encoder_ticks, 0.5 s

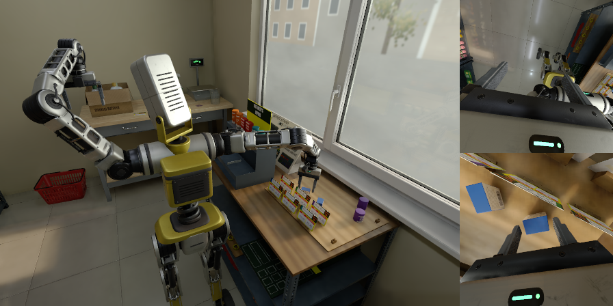R joints 74 124 -119 74 -68 66 171, -29 -659 66, -14 17 -98, 77 63 0, 64. L joints 8 146 26 86 -28 115 -159, 272 298 584, 0 0 -100, 0 -100 0, 110. Torso joints 467. Base. Camera -838 175 874, 80 -37 -48, -42 -91 0
2890,3462,698,2889,1272,2802,3996,64,2140,3713,2346,3021,1724,3362,239,110,467,0,0,2048

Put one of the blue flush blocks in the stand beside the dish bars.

2917,3461,675,2885,1259,2796,3998,34,2140,3713,2346,3021,1724,3362,239,110,466,0,0,2048
